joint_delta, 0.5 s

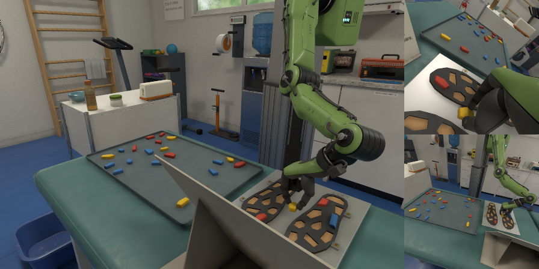R joints 28 24 50 -112 145, 410 -437 60, 0 -1 -100, -95 -30 0, 6, tips 16 33 124, 16 61 125, 7 45 63, -10 43 56. Torso joints 741. Base. Camera 802 -851 452, -86 36 -36, 39 92 -2

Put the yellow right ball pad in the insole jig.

R500499503497501494t502511497i502489497m500500500r500500500 B500500474
